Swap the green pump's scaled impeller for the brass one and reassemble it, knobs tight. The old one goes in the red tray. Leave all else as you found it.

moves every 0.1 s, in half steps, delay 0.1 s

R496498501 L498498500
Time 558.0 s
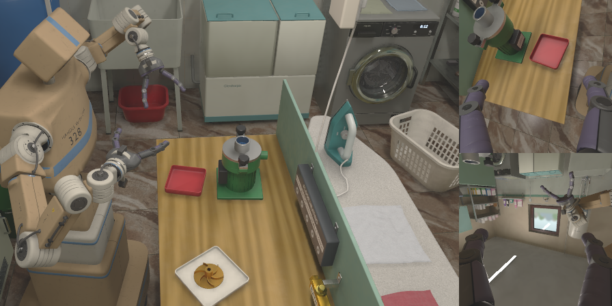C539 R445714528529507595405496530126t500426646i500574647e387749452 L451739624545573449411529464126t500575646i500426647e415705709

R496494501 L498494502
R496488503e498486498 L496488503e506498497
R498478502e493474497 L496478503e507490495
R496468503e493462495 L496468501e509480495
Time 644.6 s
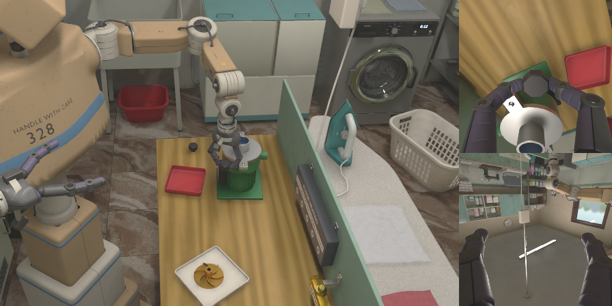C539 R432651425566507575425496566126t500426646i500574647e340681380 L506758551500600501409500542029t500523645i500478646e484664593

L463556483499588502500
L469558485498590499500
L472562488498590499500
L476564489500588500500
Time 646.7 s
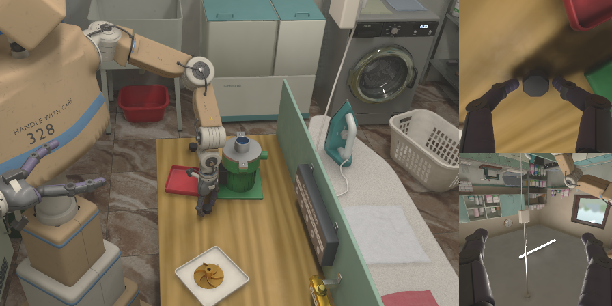C539 R432652425566507575425496566126t500426646i500574647e340681380 L494800544500600500552500585045t500531646i500469647e482687577

L498440506501510502500
L501414517506538508500t500508500
L502402530513568514500e515434506
L505402543518586516500e513436497
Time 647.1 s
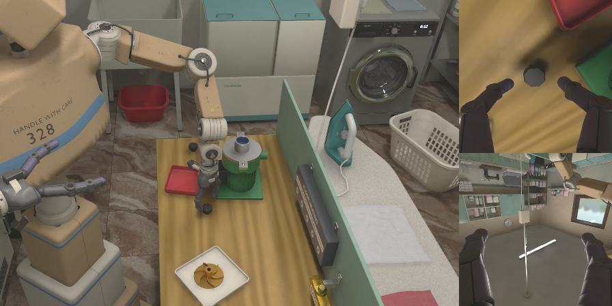C539 R432652425566507575425496566126t500426646i500574647e340681380 L494790545498600502562500579062t500540646i500461647e484680580

L507412550521588514500e509438490
L512422553522588510500e506438485
L517426557523592507500e503444490
L519432557527592501500e503458497
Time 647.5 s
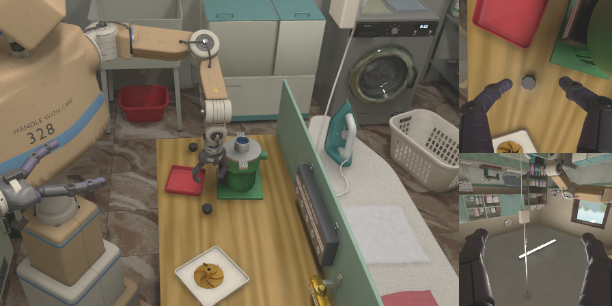C539 R432651425566507575425496566126t500426646i500574647e340681380 L496771555495598517596500528064t500541646i500460647e486666581

L523434557526592497500
L532436557524592494500
L538440557523590492500
L546442557520590487500
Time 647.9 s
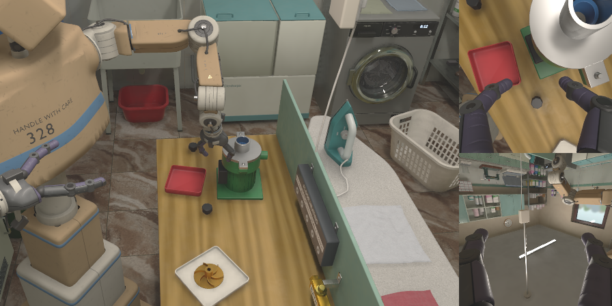C539 R432652425566507575425496566126t500426646i500574647e340681380 L502758567514594532592499462064t500541646i500460647e486656583

L551446554517586484500
L557456549513576483500e471498594
L559468542511566484500e458522613
L546488530507548490500e462536589
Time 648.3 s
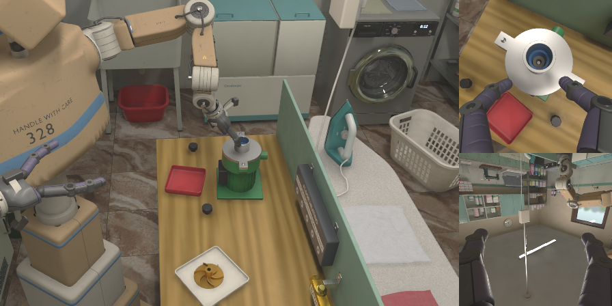C539 R432652425566507575425496566126t500426646i500574647e340681380 L514747577542587525553499415064t500541646i500460647e481651600

L532502518505532491500e468538562
L517504507502516494500e486520527
L503502503
L498498499
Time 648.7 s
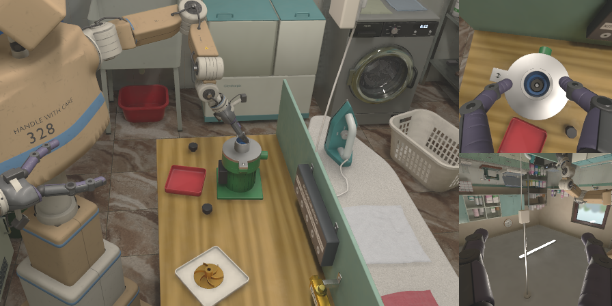C539 R432652426566507575425496566126t500426646i500574647e340681380 L522746582553583517530500405064t500541646i500460647e475657614

hold
hold
hold
L498520501
L498542499e507534496
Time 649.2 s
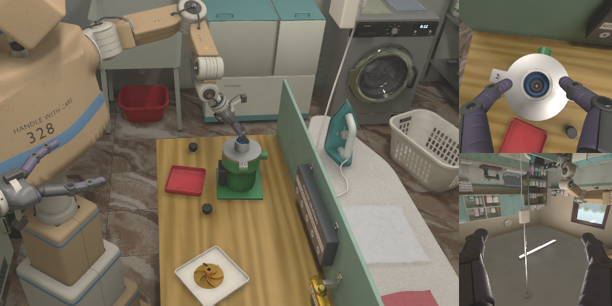C539 R432651426566507575425496566126t500426646i500574647e340681380 L522746581553583516529500404064t500541646i500460647e475657614

L498546499e503540497
L498536501e501530498
L498520501e501516498
Le502506501
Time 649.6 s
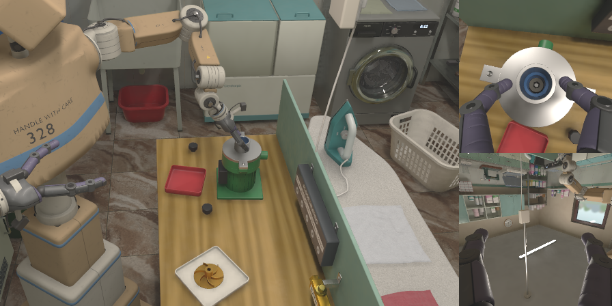C539 R432652425566507575425496566126t500426646i500574647e340681380 L522755581553583517529500404064t500541646i500460647e475663613

hold
Lt500494500i500506500
Lt500497500i500504500
Lt500488499i500517498
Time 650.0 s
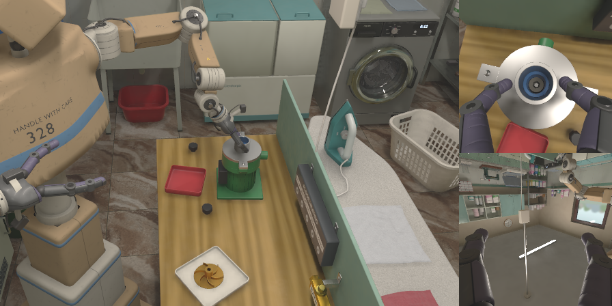C539 R432651426566507575425496566126t500426646i500574647e340681380 L522756581553583516529500404062t500540646i500461647e475664613

Lt500495500i500505500
Lt500496500i500505500
Lt500492499i500512498
Lt500482496i500527492
Lt500472491i500540484
hold
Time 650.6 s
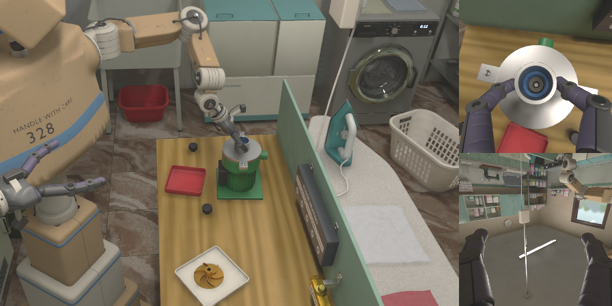C539 R432651426566507575425496566126t500426646i500574647e340681380 L522756581553583516529500404046t500532646i500469646e475664614

Lt500471490i500541483
hold
Lt500472490
hold
L498496501
L498484501
L498470501
L498460499
L498454499
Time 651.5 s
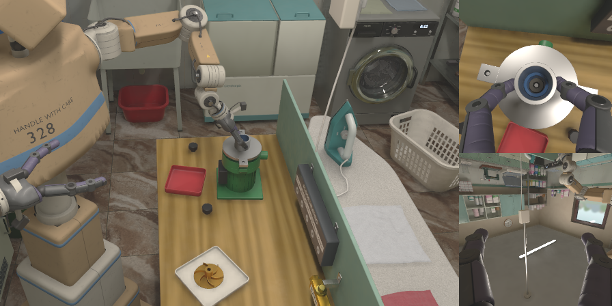C539 R432651426566507575425496566126t500426646i500574647e340681380 L522753581553583516529500404046t500532646i500469646e475663614

L502448494500504500500
L509442482501508498500
L524442459501512498500
L537452434501516498500
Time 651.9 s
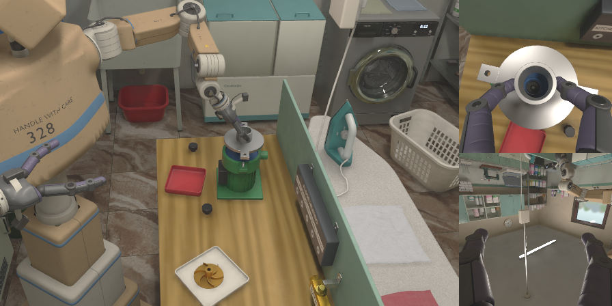C539 R432651426566507575425496566126t500426646i500574647e340681380 L524742579554583514526500403046t500532646i500469646e474660616

L542470412500518500500
L538488403501520498500
L525510403501522498500
L517526403499524498500e528508429
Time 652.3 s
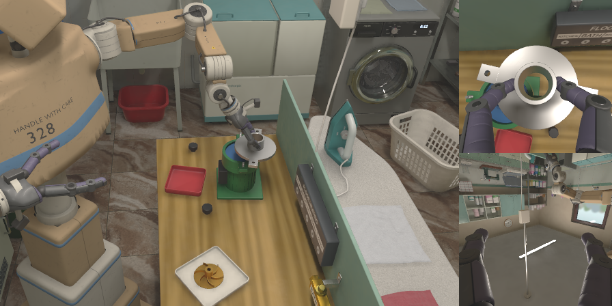C539 R432652425566507575425496566126t500426646i500574647e340681380 L533738560556583507512500401046t500532646i500469646e480657604

L507542409499524498500e523520434
L501550415499524498500e517530440
L495564422499526498500
L492574431499526498500
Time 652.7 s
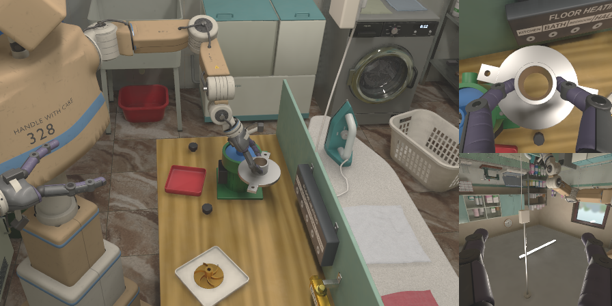C539 R432652425566507575425496566126t500426646i500574647e340681380 L535749541557582497495500400046t500532646i500469646e485661590

L489582443499524498500
L486588453499524498500
L486594463499524498500
L487596473499522498500
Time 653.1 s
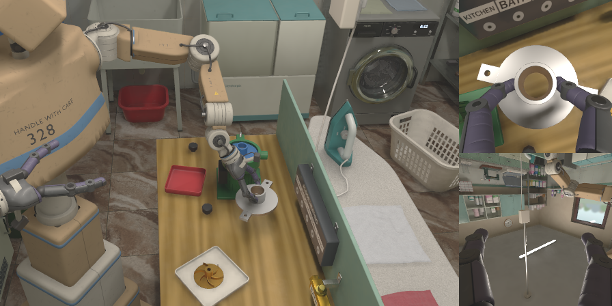C539 R432652425566507575425496566126t500426646i500574647e340681380 L533767528556582487477500403046t500532646i500469646e486672581

L488596482498520499500
L492588492498518499500e479568478
L494574498499514498500e478562483
L495560503499510498500
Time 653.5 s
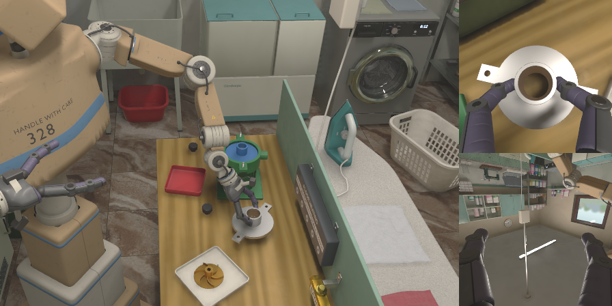C539 R432651425566507575425496566126t500426646i500574647e339681380 L531788523554582480464500407046t500532646i500469646e483685575

L495544505
L498530506t500478494i500532489
L497516503t500493499i500511498
L499502504t500501500i500499500
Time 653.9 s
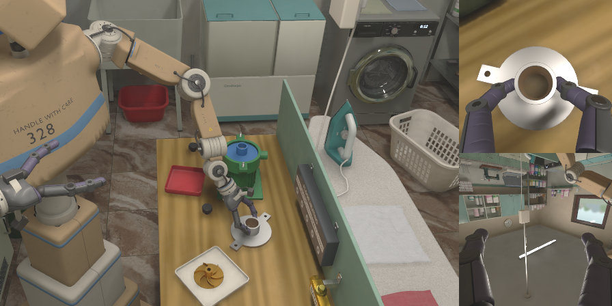C539 R432651425566507575425496566126t500426646i500574647e339681380 L531797523554581477461500408046t500532646i500469646e479694572

Lt500503500i500497500
Lt500505500i500496500
Lt500508500i500492500
hold
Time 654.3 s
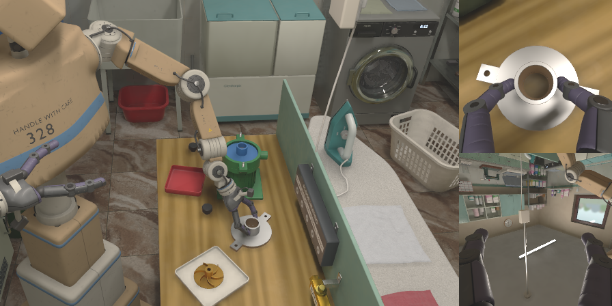C539 R432652425566507575425496566126t500426646i500574647e340681380 L531797523554581477461500408054t500536646i500465647e479694571

Lt500503500i500496500
hold
hold
L498472501t500495500i500505500
L499444504500498500500
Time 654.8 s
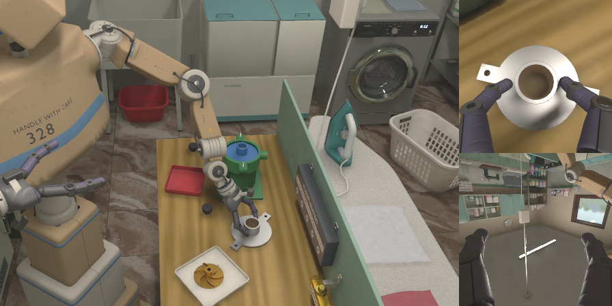C539 R432652425566507575425496566126t500426646i500574647e340681380 L531797523554581477461500408064t500541646i500460647e479694571

L504418516500490500500t500495500i500505500
L508408531499482502500t500499500i500502500
L511408549499478502500t500492499i500512498
L513414564501474502500t500497500i500502500
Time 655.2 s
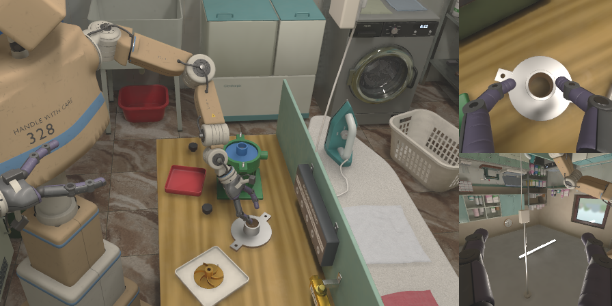C539 R432652425566507575425496566126t500426646i500574647e340681380 L532782526555581481467500405054t500536646i500465647e483684579

L512420576501470502500t500489498i500515497
L508426583501470502500t500502501i500496501
L500432589501468502500i500496501
L494436594501466502500t500505501
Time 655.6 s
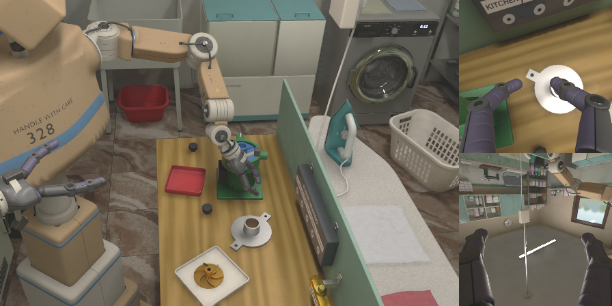C539 R432652425566507575425496566126t500426646i500574647e340681380 L534766541557582492486499401037t500528645i500475645e484673591

L486444594501468502500t500502500
L480448598501468502500
L470458598501470502500
L463466595501472502500
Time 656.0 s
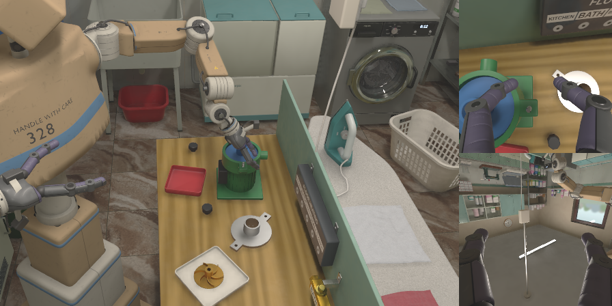C539 R432651425566507575425496566126t500426646i500574647e340681380 L532754560556583504509499400049t500533646i500468647e481666603

L460478584502476501500
L461490570502480501500
L470504548499486502500
L479514529499490502500
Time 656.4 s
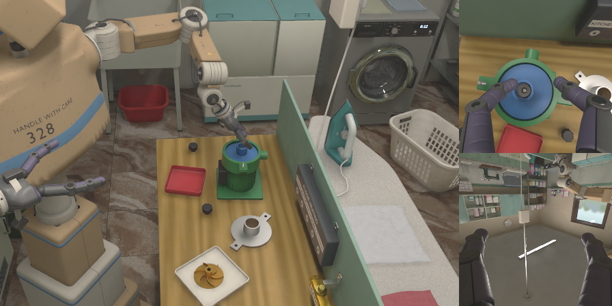C539 R432651426566507575425496566126t500426646i500574647e340681380 L524749578554583514525500403049t500533646i500468647e475664614

L488512513
hold
hold
hold
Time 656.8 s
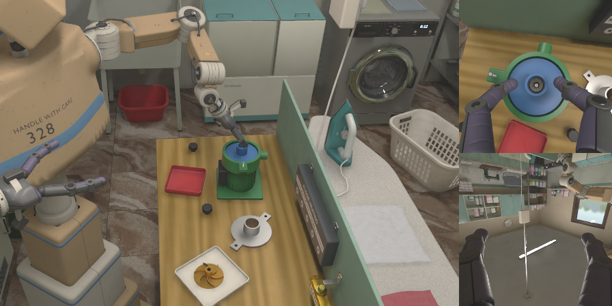C539 R432652425566507575425496566126t500426646i500574647e340681380 L522751581553583516529500404049t500533646i500468647e474665616

hold
hold
L498498499
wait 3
L498520501
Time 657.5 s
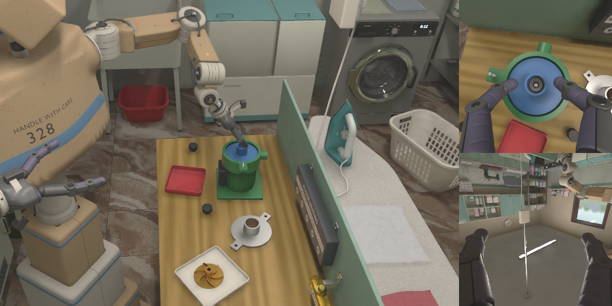C539 R432652425566507575425496566126t500426646i500574647e340681380 L522751581553583516529500404049t500533646i500468647e474665616

L499542502
L500546500e509514482
L498536499e508510486
L498516499
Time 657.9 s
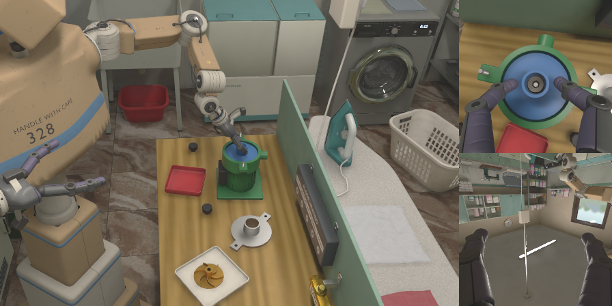C539 R432652426566507575425496566126t500426646i500574647e340681380 L522760581553583516530500404049t500533646i500468647e475668614

L496504501
L498498501
Lt500494500i500506500
Lt500498500i500503500
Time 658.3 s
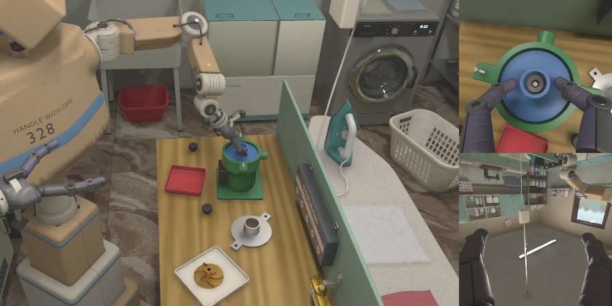C539 R432651426566507575425496566126t500426646i500574647e340681380 L522761581553583516529500404049t500533646i500468647e475669613

L498498501t500492498i500513497
Lt500495500i500505500
Li500504500
Lt500497500i500505500
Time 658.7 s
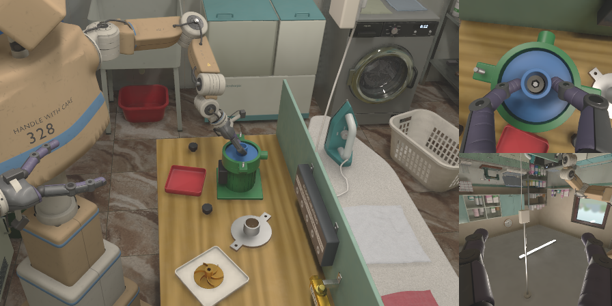C539 R432651425566507575425496566126t500426646i500574647e340681380 L522761581553583516529500404036t500527646i500475646e475669614

Lt500490497i500516495
Lt500483494i500526490
Lt500482493i500527488
Lt500480493i500529489
Li500528489
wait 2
L498482499
L498468499
L498460501
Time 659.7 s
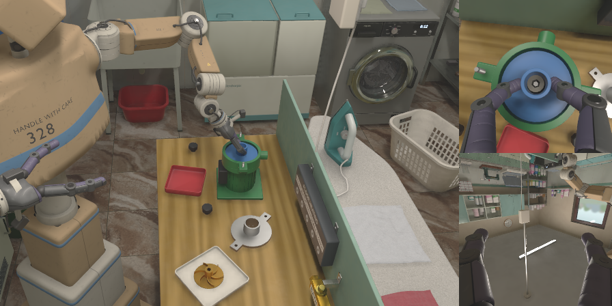C539 R432652426566507575425496566126t500426646i500574647e340681380 L522760581553583516529500404032t500526645i500477646e475668614

L498458501
L491456502
L480456505
L449454512502496501500
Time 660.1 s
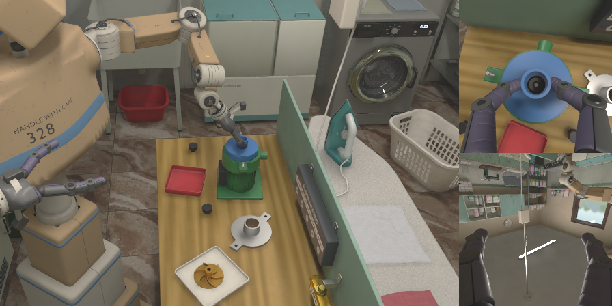C539 R432651426566507575425496566126t500426646i500574647e340681380 L521752581553583516529499404032t500526645i500477646e474665616

L421460523502494501500e493482510
L408468540500492500500e483482524
L411482558500492500500e471484537
L428504577502490501500
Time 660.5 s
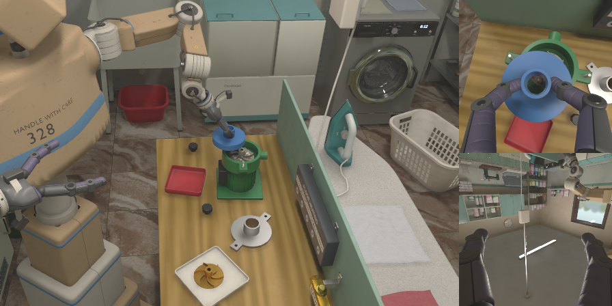C539 R432652425566507575425496566126t500426646i500574647e340681380 L507745586552583517532499405032t500526645i500477646e470662620

L448526589501490502500
L476546591499492502500
L500560589500492500500
L518572582500490500500e440508535
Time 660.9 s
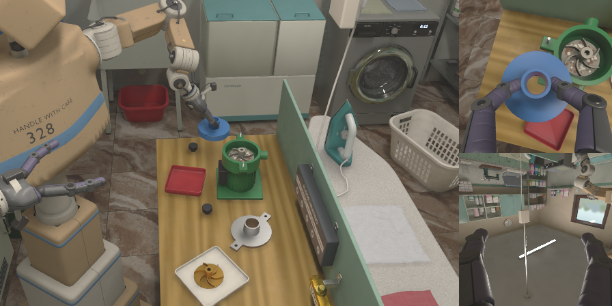C539 R432651426566507575425496566126t500426646i500574647e340681380 L497749603550584521538500408032t500526645i500477646e453665636

L525580572500492500500e488498505
L530584556501494498500e529504485
L527592543501494498500e550520469
L521594529499494498500e555538459
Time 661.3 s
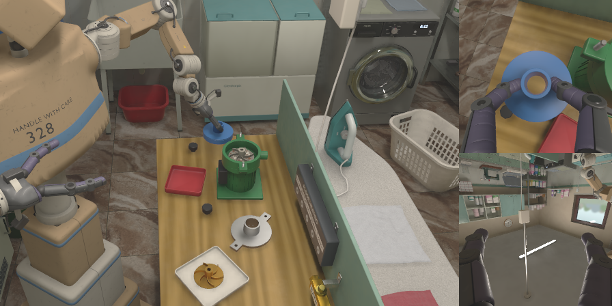C539 R432652426566507575425496566126t500426646i500574647e340681380 L502767619549584525544501410032t500526645i500477646e449666638

L514594518498494499500
L506584510498494499500
L504566501
L498548499e513540477
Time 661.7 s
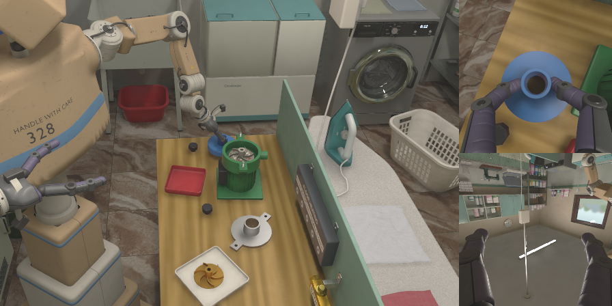C539 R432651426566507575425496566126t500426646i500574647e340681380 L505786624548584527549501413032t500526645i500477646e460675629

L497534497t500485495i500522492e507530483
L496518499t500495499i500508498
Lt500501500i500499500
Lt500503500i500497500
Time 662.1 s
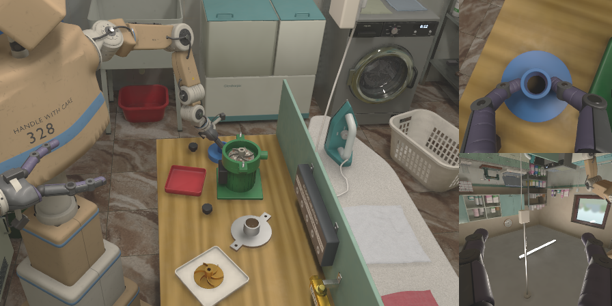C539 R432651426566507575425496566126t500426646i500574647e340681380 L506794624548583527549500413033t500526646i500476646e462681625

Lt500505500i500495500
Lt500507500i500492500
Lt500505500
Lt500502500i500496500
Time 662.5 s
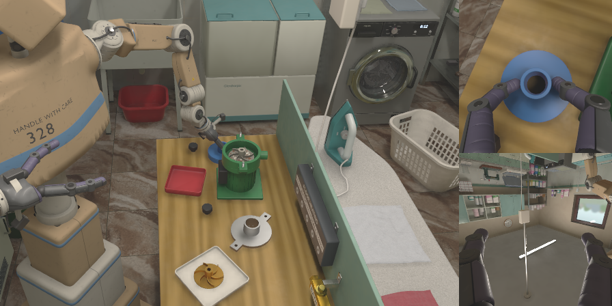C539 R432652426566507575425496566126t500426646i500574647e340681380 L506795624548584527549500413044t500531646i500471646e462682625

hold
hold
L498474499t500496500i500504500
L493450496
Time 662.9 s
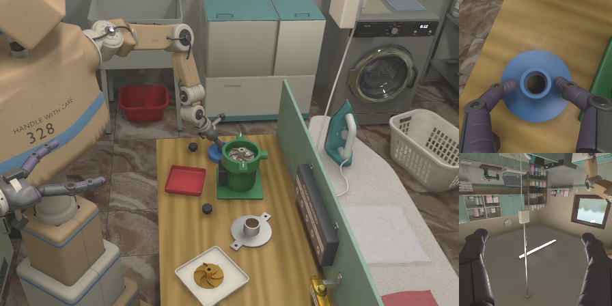C539 R432652426566507575425496566126t500426646i500574647e340681380 L506794624548584527549500413049t500533646i500467646e462682625

L469440479500504500500t500496500i500504500
L446444456500510500500t500499500i500501500
L436446440500514500500t500495499i500507499
L434450431500516500500t500498500i500503500
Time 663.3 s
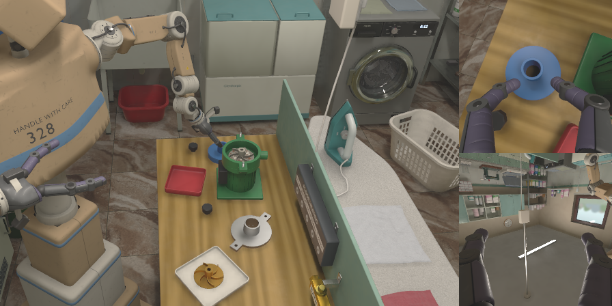C539 R432651426566507575425496566126t500426646i500574647e340681380 L498783617549584525545500411041t500529646i500471646e458674631

L440452427500518500500t500493499i500510498
L448450425501518498500t500501501i500499501
L463450425500516500500t500501501i500498501
L477452427500516500500
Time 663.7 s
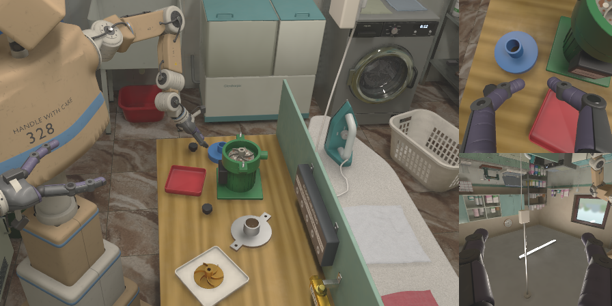C539 R432652426566507575425496566126t500426646i500574647e340681380 L487772602552583519534500406032t500525646i500477646e454671634

L498454435498516499500
L520456445498514499500
L535458456500512500500
L556460464502514499500
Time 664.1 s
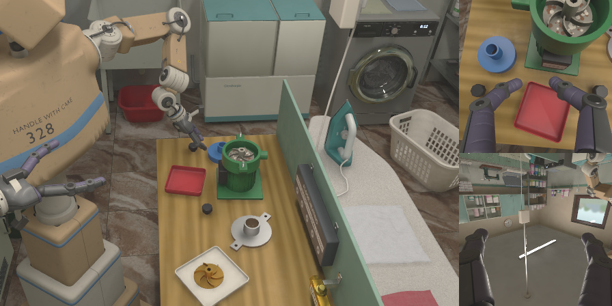C539 R432652426566507575425496566126t500426646i500574647e340681380 L488763588554583511523499403036t500527646i500474647e460672630

L577464472502514499500
L589470479502516501500
L596474486500516500500
L590482492500514500500
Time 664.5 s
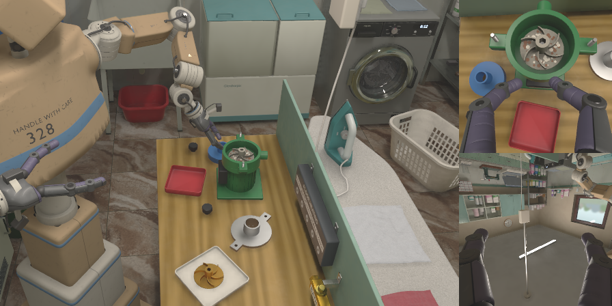C539 R432651425566507575425496566126t500426646i500574647e340681380 L505756582555583507512500401036t500527646i500474647e464670627

L578490497500512500500
L558498500499508498500
L539504503499506498500
L518506503
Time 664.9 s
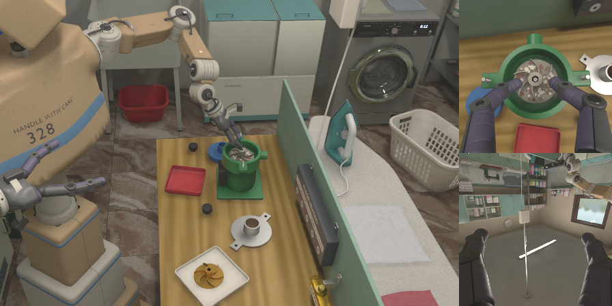C539 R432652425566507575425496566126t500426646i500574647e340681380 L520755581555583503505500400036t500527646i500474647e464669626

hold
hold
hold
L498520501e508502492
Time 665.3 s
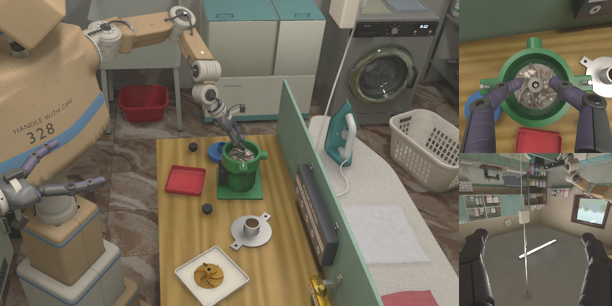C539 R432651426566507575425496566126t500426646i500574647e340681380 L522756581555583502504500400036t500527646i500474647e465670626

L498544501
L498546499
L496536501
L496518501
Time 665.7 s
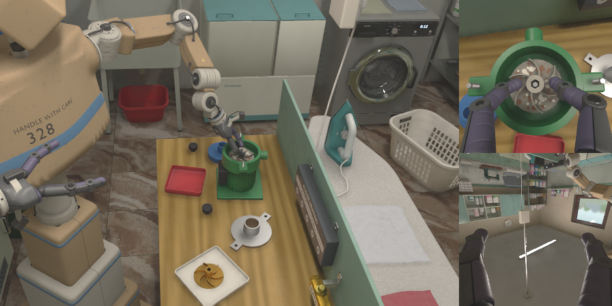C539 R432652426566507575425496566126t500426646i500574647e340681380 L522764581555583502504500400036t500527646i500474647e466672624

hold
L498498501
Lt500494500i500506500
Lt500488500i500512500
